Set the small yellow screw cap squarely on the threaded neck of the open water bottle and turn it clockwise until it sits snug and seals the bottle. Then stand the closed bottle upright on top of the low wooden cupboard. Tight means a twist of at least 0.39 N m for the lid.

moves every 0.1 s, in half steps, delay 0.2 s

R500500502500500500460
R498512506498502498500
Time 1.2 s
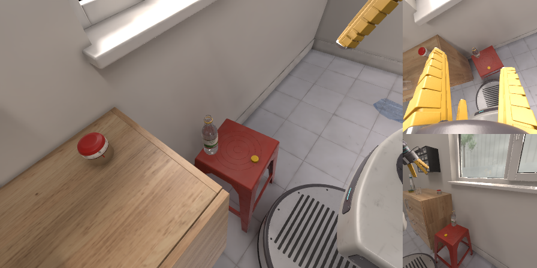C553 R542539330453582534571512569101e623478271

R499530512496502494500
R497556518493504490500
R498580526489508489500
R498598532487510485500
R498606534485510483500
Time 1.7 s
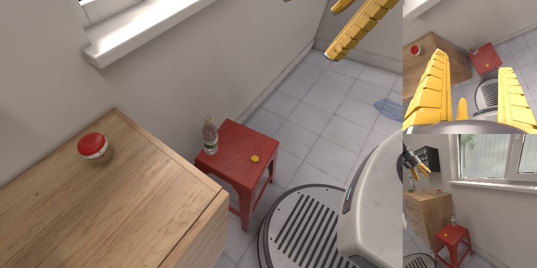C553 R541550333460586531575511566089e615476277

R498608536485510483500
R500610536485510483500
R500608534485510485500
R498608534485510485500
R498608536485508485500
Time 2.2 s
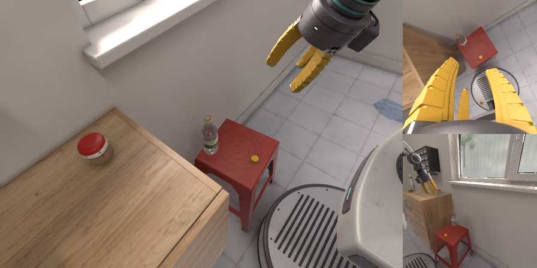C553 R541580342477595520582507557061e590476298

R500608536485508485500
R500608534485508485500
R498608534485508485500
R498608530485508487500
R499610524489506489500
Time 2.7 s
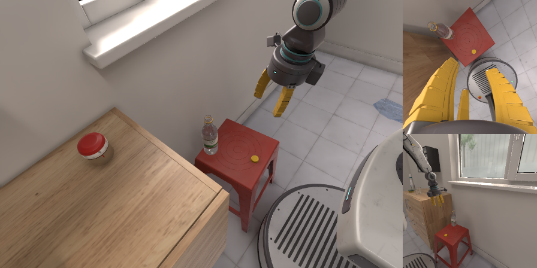C553 R540610351494600507587502550061e566492324

R501610516494504492500
R501610510496502496500
R498610506
R500612502
R500612500
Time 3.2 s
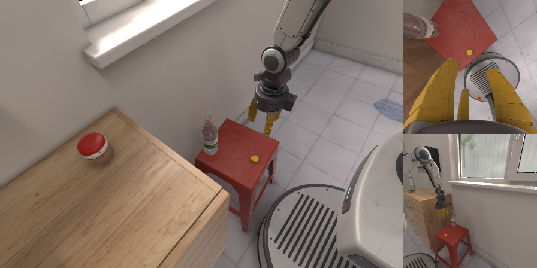C553 R540641355501600499589500546061e553517341

R500612500
R500606500
R500598500
R500578500
R502556500
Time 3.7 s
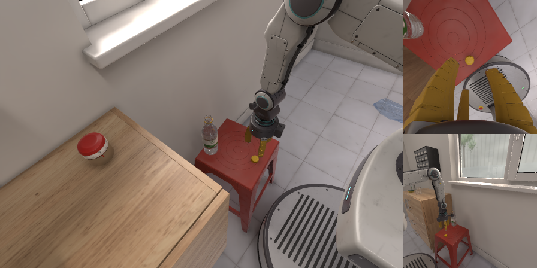C553 R539671355500600500589500546061e546545348

R502530502
R500510502
R500500500
hold
hold
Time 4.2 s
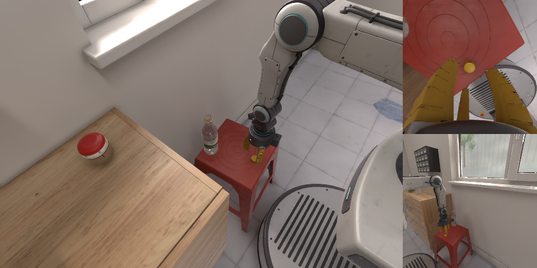C553 R540679355500600500589500546061e545553349

R500508500
R500522500
R500536500
R500544502
R502544502
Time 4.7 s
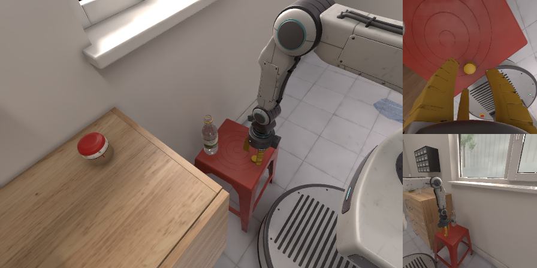C553 R539684355500600500589500546061e545557349

R502536500
R500520500
R500508500
hold
hold
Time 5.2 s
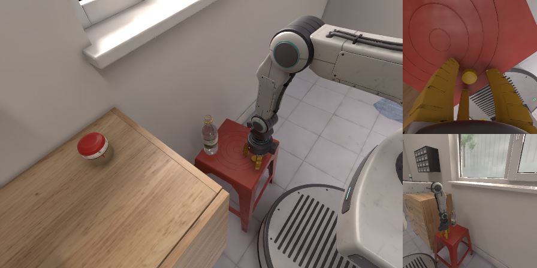C553 R540692355500600500589500546061e545565349

R500498500500500500460
R500498500500500500460
R502500500500500500460
hold
R500500500500500500460
R500498500500500500460
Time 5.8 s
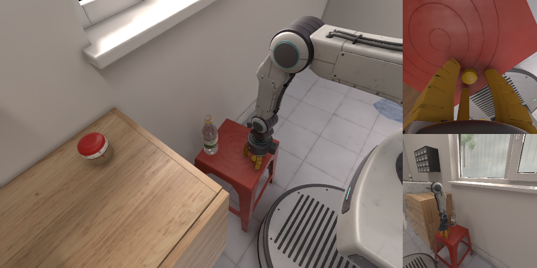C553 R540692355500600500589500546048e545565349

R500498502500500500461
R500500502
hold
hold
R500502500
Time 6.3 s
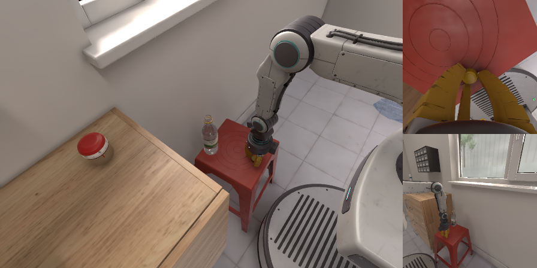C553 R540691355500600500589500546028e545565349

R500490500
R500468500
R500438500
R500412500
R500398500
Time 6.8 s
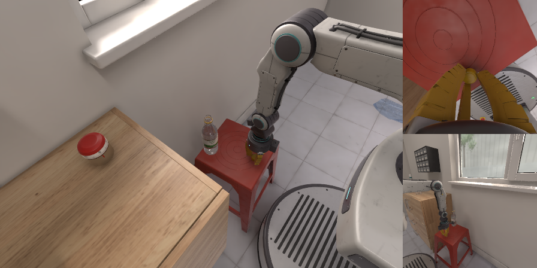C553 R540684355500600500589500546028e545557349

R500394500
R502394500
R502392502
R500392502
R498392502
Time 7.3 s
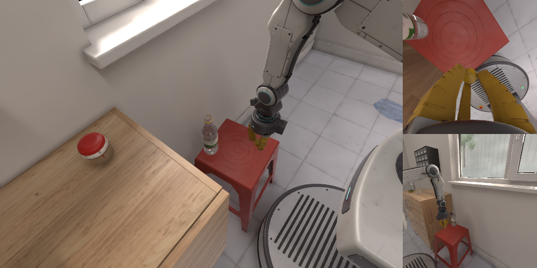C553 R540655355500600501589500546028e549529345

R480400507498498498500
R455414517498494498500
R429440526500490500500
R410472531500488500500
R400494536500488500500
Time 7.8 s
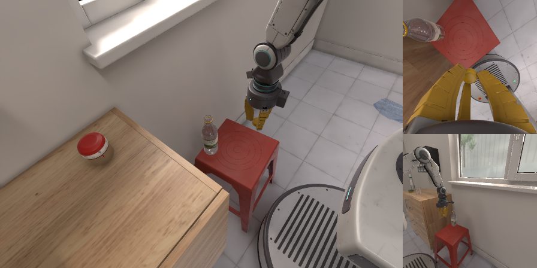C553 R530630358500600500587500550028e553511336

R396504538500490500500
R400506536500492500500
R404504534500492502500
R420502531502494502500
R441502524502496502500
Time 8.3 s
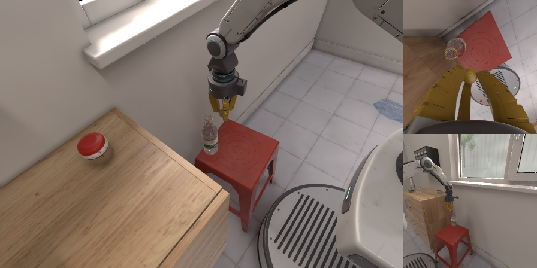C553 R503630368501600499581500558028e542527336

R467502514
R486500505502498502500
hold
hold
R502498502500500500500
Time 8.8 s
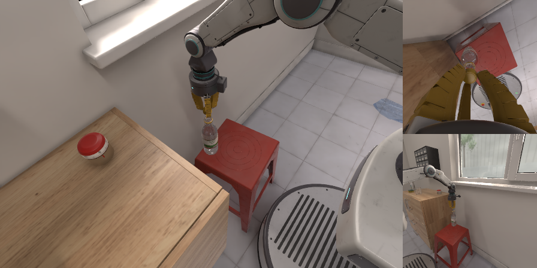C553 R494631371500600500580500560028e539534337

hold
R502504500
R502516498
R502528498
R502528498
R502524498
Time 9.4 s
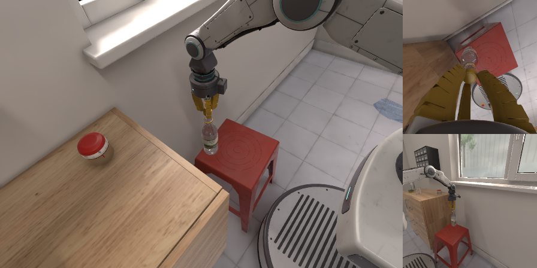C553 R495634371500600500580500560028e538537337

R502522498
R502520500
R502520500
R504524500500510500500
R502514500500548500500
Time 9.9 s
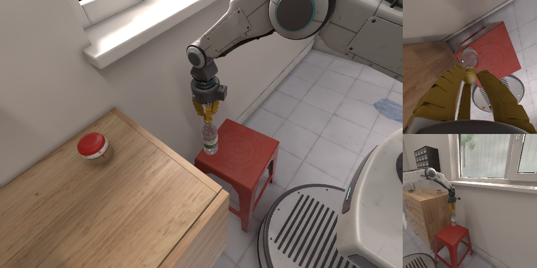C553 R495640371500600500580500560028e537540337

R502514500500584500500
R502514500498600500500
R504512500498604500500
R504512500498606500500
R502512500498606500500
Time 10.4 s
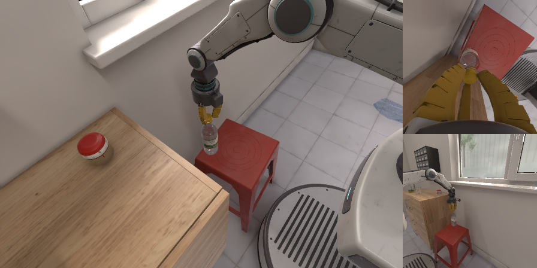C553 R494640371500600500600500492029e537540337

R502512500498604498500
R504512500498604500500
R504512500500606500500
R504512500500606500500
R502512500498604500500
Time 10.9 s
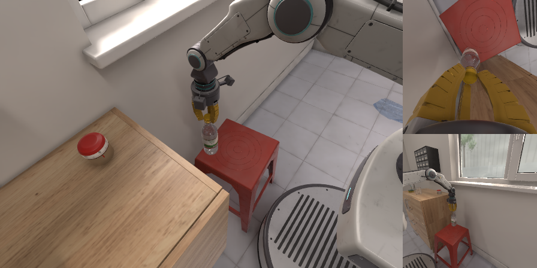C553 R494640371500600500548501412028e537541337

R504512500498604498500
R504510500498604498500
R504510500500604500500
R504510500500606500500
R504510500500606500500
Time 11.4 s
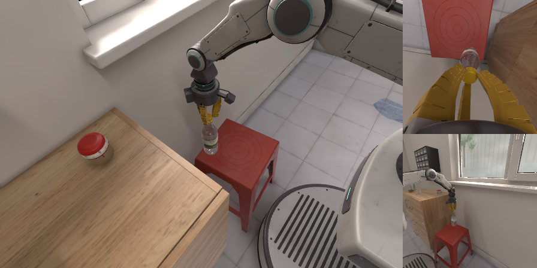C553 R494640371500600500455500411028e537541337

R504510500498604500500
R502510500498604500500
R502510500498606500500
R504510500500606500500
R504510500500604500500
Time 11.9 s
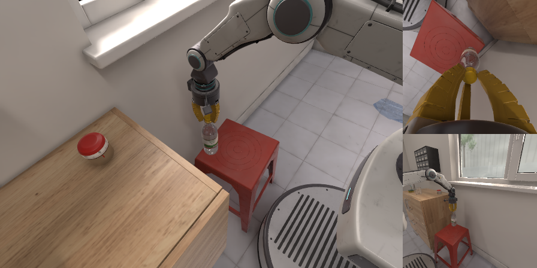C553 R494640371500600500401500489028e537541337

R504508500500604500500
R504508500500604500500
R502508500500594500500
R502508500500558500500
hold
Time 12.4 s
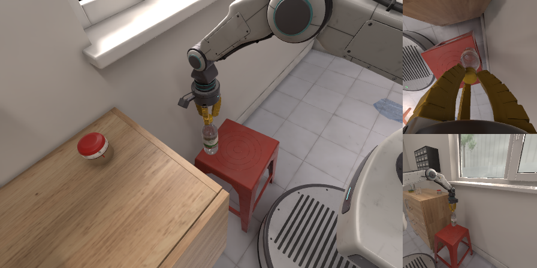C553 R495640371500600500433499574028e537541338

hold
R502508500498502498540
R502508500498502498540
R504506500500500500540
R504504500500500500540
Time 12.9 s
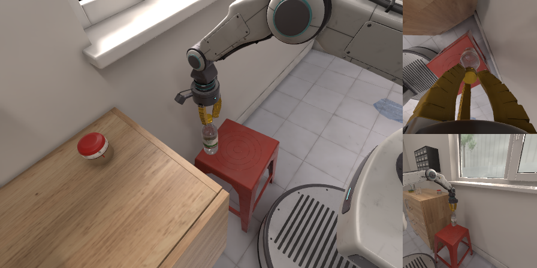C553 R494641371500600500440500580028e537541338

R502500500500500500540
R500498500500500500540
R500500500500496500540
R500508500500472500540
R502518500500446500536
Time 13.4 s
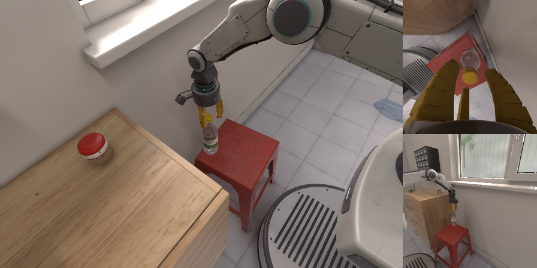C553 R495641371500600500439500579064e537542338

R502528500500422500500
R502534502500404500500
R500536502500396502500
R500538500500394502500
R500536500500394500500
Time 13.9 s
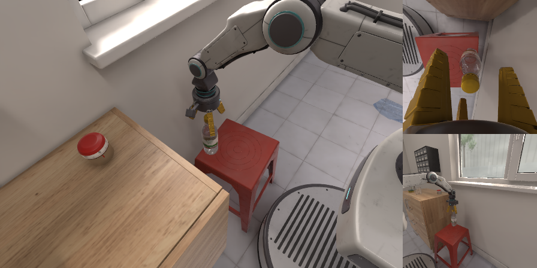C553 R495649371500600500401500515101e536548338

R502536500500396500500
R502536500500396500500
R502534500500400500500
R500528502500418500500
R500522502500448502500
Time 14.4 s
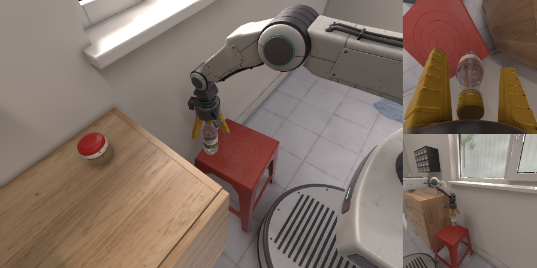C553 R495659371501600500433500426101e536557339

R502518500500512500500
R504516498500574500500
R506516496500602500500
R508524496500606498500
R510530493498608498500
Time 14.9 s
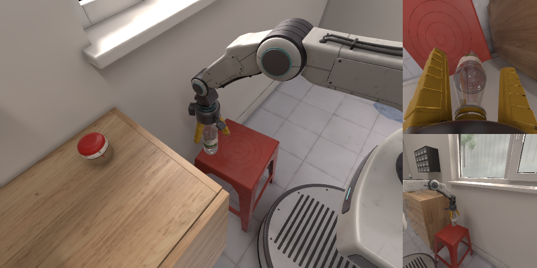C553 R495663371500600500417500444101e536561339

R512536493498608496500
R512536493498608496500
R511538491498600496500
R511538491498564496500
hold
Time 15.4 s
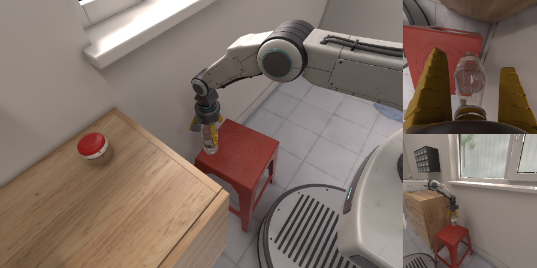C553 R494663371500600500407500537101e536561339

R511538491498506496500
hold
R512538493498510496500
R513540491498546496500
R515546491498586496500
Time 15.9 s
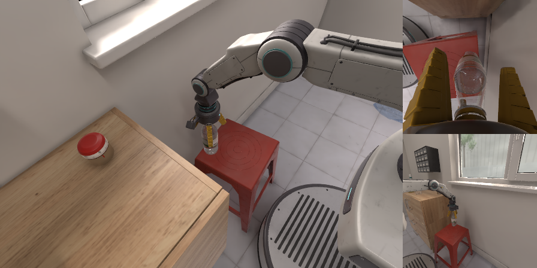C553 R494663371500600500412499548101e536562339

R517562487496606494500
R498502502500496500500
R498504502500496500500
hold
hold
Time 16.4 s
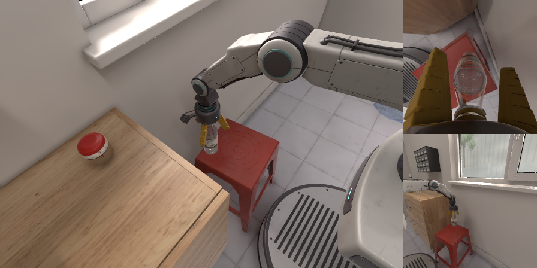C553 R494663371500600500437500578101e536561339

R502504500
hold
R504490502502504502500
R506468504502514504500
R506446508507520512500
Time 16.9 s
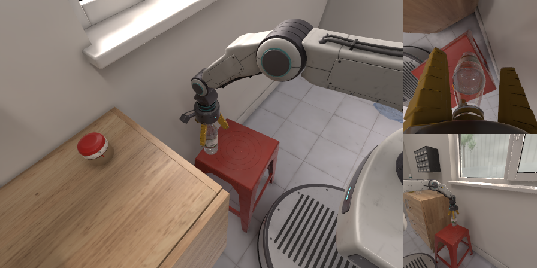C553 R494662371499600501438499578101e536559339

R506438508513522519500
R504452506518518527500
R502476506522510531500
R500494506526502534500
R498502504530498536500
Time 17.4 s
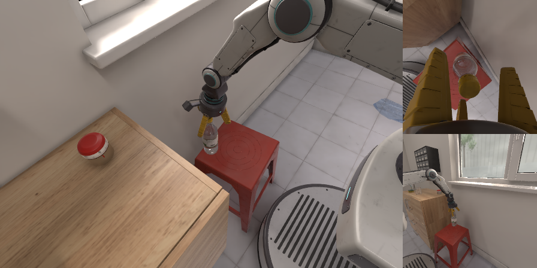C553 R495650373480597516453477585101e538538338

R498504502530496534500
R496504504530496534500
R496504504530498536500
R496504504530498536500
R496502504530498534500
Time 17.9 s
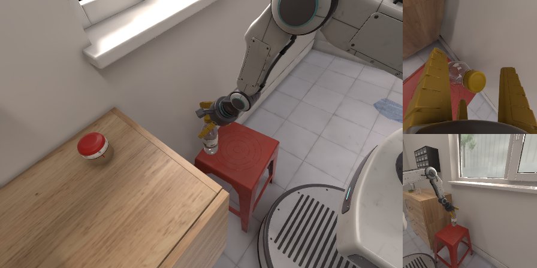C553 R495651374451577540465441573101e538540339

R498504504528498530500
R498502502519498521500
hold
hold
hold
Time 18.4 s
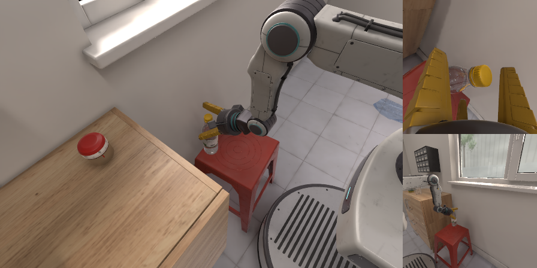C553 R494652374436556552479422558101e537551340

hold
hold
R502500502
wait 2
R498502504500500500460
R496504506500500500460
R496504506500500500460
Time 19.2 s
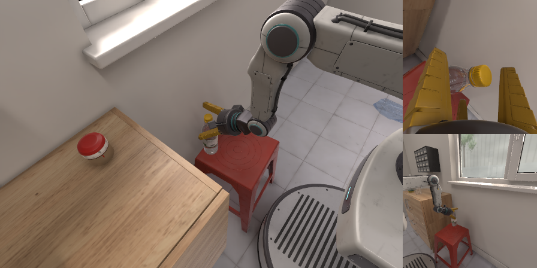C553 R494652375436556552479421558101e537552340

R496504506
R496504506
R498502504500500502460
R500500502500500502460
R500500502500500500460
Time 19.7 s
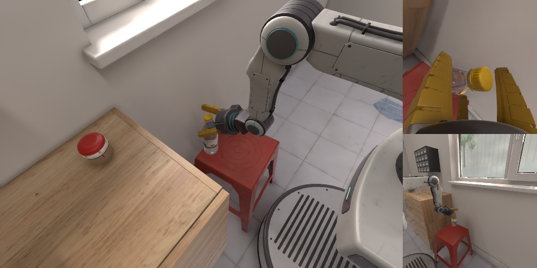C553 R493653376436556553480421558080e537553340

R500500502500500500460
R500500500500500500460
R500500498500500500460
R500496500500500500460
R498480500
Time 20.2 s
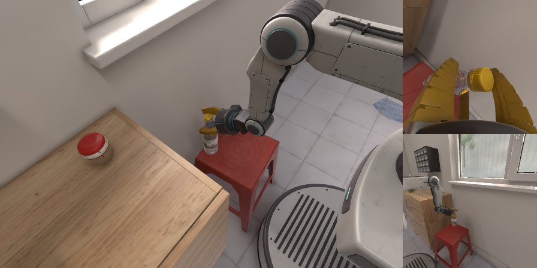C553 R493653376436556553479421558061e537553340

R498458500
R498432496
R496412492500498502500
R487400485500496502500
R483396477500494500500
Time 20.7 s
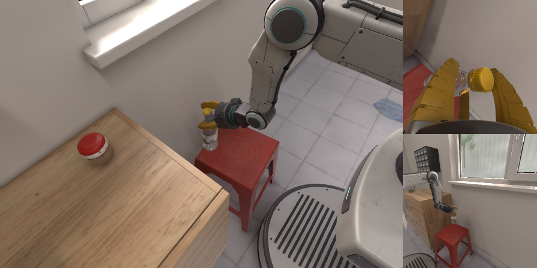C553 R492640375435556552479421558060e538540338

R482396471500494500500
R480396469500492502500
R480396471500492502500
R478396471500492502500
R480398471500492502500
